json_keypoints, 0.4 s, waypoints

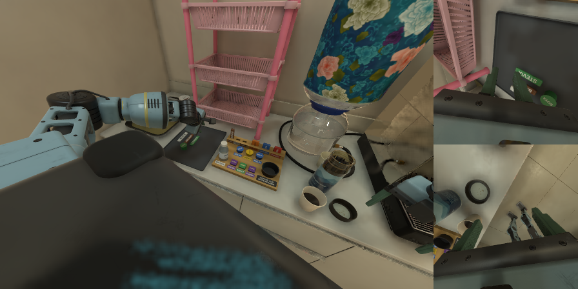R 450 -216 162, 0 0 -100, -56 -83 0, 100. L 495 490 105, 56 27 -78, -78 -13 -61, 30. Base. Head 39 43. Camera 73 52 549, 57 45 -68, 62 -78 0
{"right": {"points": [449.9, -215.9, 281.5, 483.3, -166.0, 161.6, 416.1, -265.3, 161.5]}, "left": {"points": [427.4, 457.5, 199.1, 475.0, 486.8, 89.9, 514.3, 493.3, 120.4]}, "base": [0.0, 0.0, 0.000], "head": [0.672, 0.753]}

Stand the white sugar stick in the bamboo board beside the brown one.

{"right": {"points": [449.8, -216.1, 281.4, 483.5, -166.2, 161.6, 416.1, -265.4, 161.3]}, "left": {"points": [399.5, 491.7, 183.2, 452.5, 532.0, 80.3, 491.9, 514.8, 106.1]}}
